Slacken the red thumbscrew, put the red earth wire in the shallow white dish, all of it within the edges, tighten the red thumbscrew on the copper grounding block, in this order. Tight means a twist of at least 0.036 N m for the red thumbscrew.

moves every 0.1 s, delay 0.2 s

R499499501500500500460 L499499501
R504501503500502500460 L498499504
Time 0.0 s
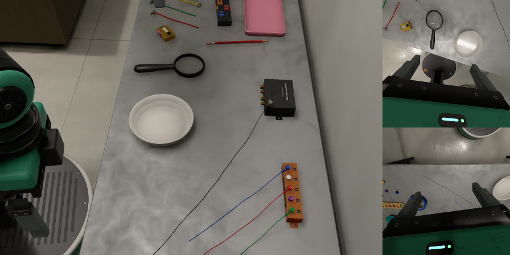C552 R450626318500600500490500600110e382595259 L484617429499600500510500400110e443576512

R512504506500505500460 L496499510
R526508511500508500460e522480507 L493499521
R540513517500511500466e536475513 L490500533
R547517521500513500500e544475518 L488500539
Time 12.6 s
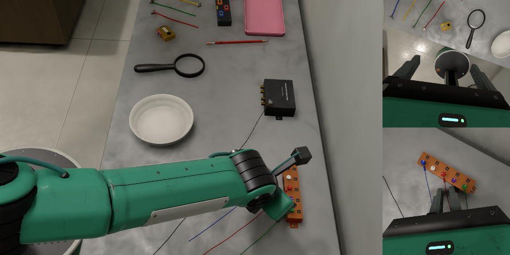C552 R546684347541587529559500419014e444597298 L470617477499600500510500400110e418582553

hold
hold
R496498498
R493498496
R491499495
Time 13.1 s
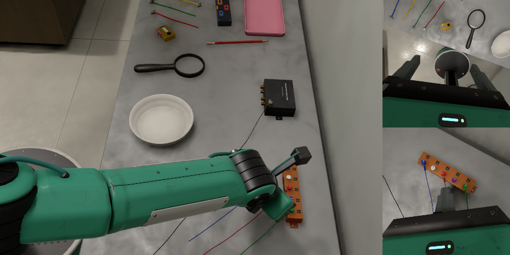C552 R545685347540587529559500419000e444597298 L470617477499600500510500400110e418582553

R491498495
R491493495
R492487495
R494483497e493501492
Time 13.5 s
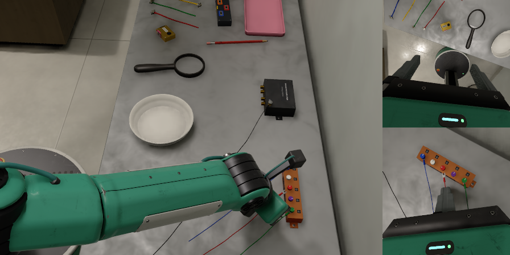C552 R543684345540587529559500419000e442596295 L470617477499600500510500400110e418582553

R495479497500501500500
R493466496
R492451495
R491445495500501500500
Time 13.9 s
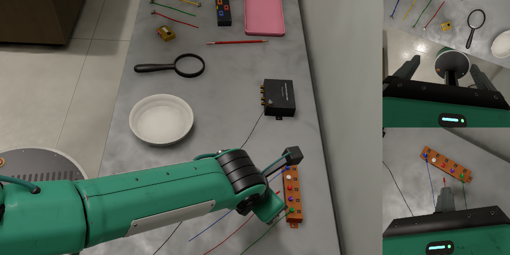C552 R540678343541587529558500419000e438595291 L470617477499600500510500400110e418582553

R490444496
R488445499e488478494
R486447502500501500500e489477496
R481451511
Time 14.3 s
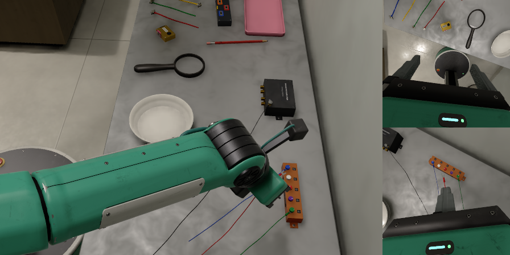C552 R537656341541586529557500418000e431586286 L470617477499600500510500400110e418582553

R476456521
R472465531500501501500
R470474537
R469483542499501500500e500481508
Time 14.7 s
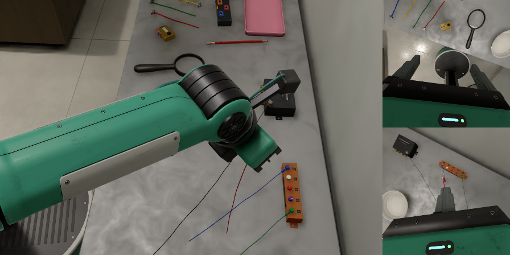C552 R529635345542586528556500417000e425577283 L470617477499600500510500400110e419582553

R469489545e503481511
R469493546500501500500e506482514
R469497546e508484515
R469497546e510484518
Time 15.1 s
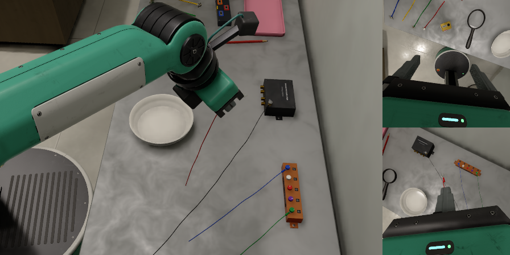C552 R516626363542587527555499416000e424569285 L470617477499600500510500400110e419582553

R468497546500501501500e512483522
R469497546e513482525
R470497544e512482526
R477498533501501500500e509487521
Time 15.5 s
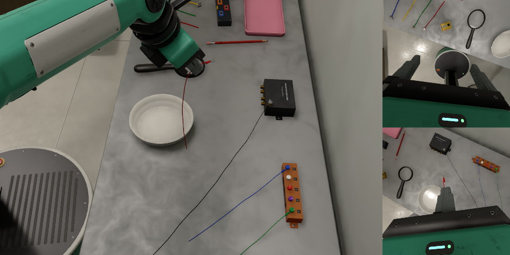C552 R503625383542587526553500415000e427561293 L470617477499600500510500400110e419582553

R486498520
R493498508
hold
hold
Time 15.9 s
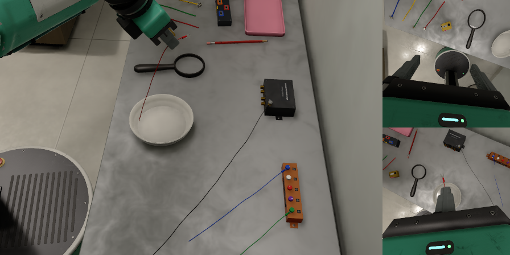C552 R493625398543587526552500415000e431555301 L470617478499600500510500400110e419582553

hold
hold
hold
hold
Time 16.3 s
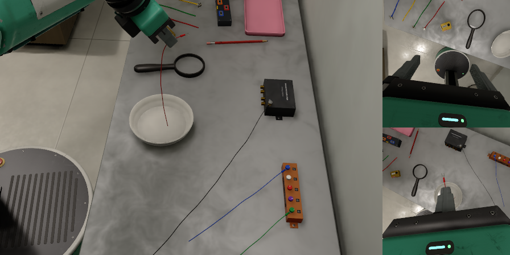C552 R493625398542587526552500415000e431554302 L470617477499600500510500400110e419582553

R499500499
hold
hold
hold
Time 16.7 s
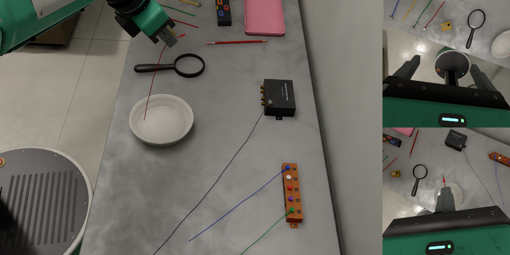C552 R493625398542587526552500415000e431554302 L470617477499600500510500400110e419582553

hold
hold
hold
hold
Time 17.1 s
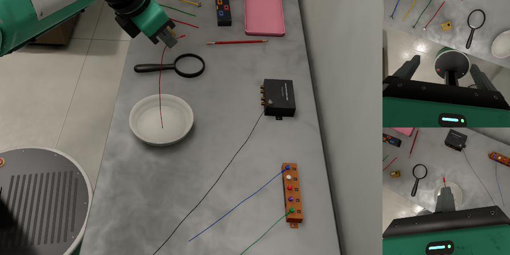C552 R493625398542587526552500415000e431555302 L470617477499600500510500400110e419582553

hold
hold
hold
hold
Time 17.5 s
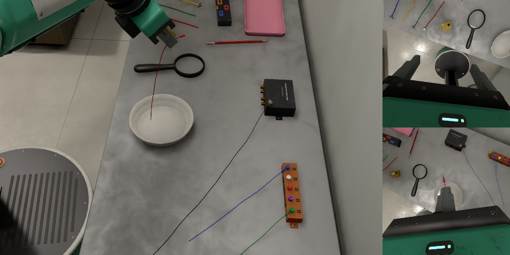C552 R493625398542587526552500415000e431555302 L470617477499600500510500400110e419582553

hold
hold
hold
hold
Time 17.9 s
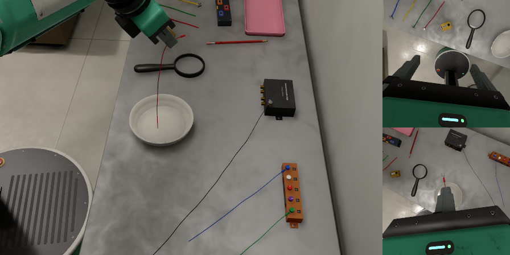C552 R493625398542587526552500415000e431555302 L470617477499600500510500400110e419582553

hold
hold
hold
hold
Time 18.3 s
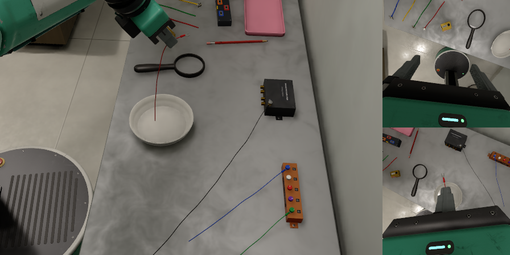C552 R493625398542587526552500415000e431555302 L470617477499600500510500400110e419582553

hold
hold
hold
hold
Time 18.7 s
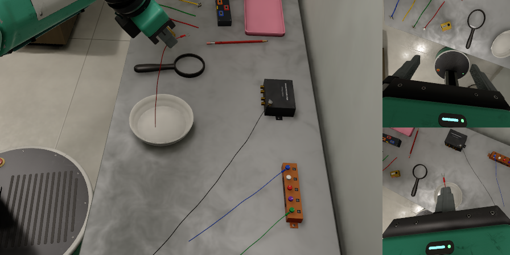C552 R493625398542587526552500415000e431555302 L470617477499600500510500400110e419582553

hold
hold
hold
hold
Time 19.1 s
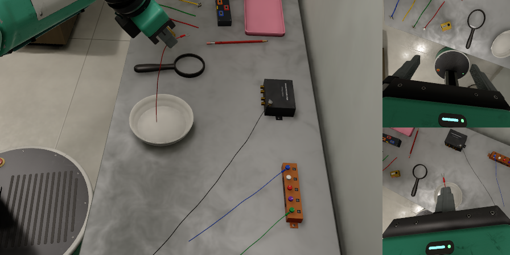C552 R493625398542587526552500415000e431555302 L470617477499600500510500400110e419582553

hold
hold
hold
hold
